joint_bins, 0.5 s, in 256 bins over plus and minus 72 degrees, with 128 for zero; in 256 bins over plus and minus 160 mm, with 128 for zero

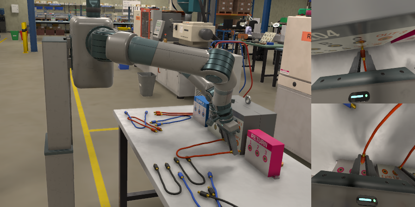R joints 87 41 -124 99 -124 48 -103, 661 -277 928, 34 0 -94, 0 100 0, 17. L joints 77 -4 -114 61 -114 58 -100, 723 -86 908, 35 0 -93, 1 -100 0, 17. Torso joints 895. Base. Camera -99 -1466 1544, 29 92 -28, 96 -29 3

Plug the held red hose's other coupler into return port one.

128 128 128 127 129 128 127 0 127 127 129 122 130 127 123 0 128 128 128 128
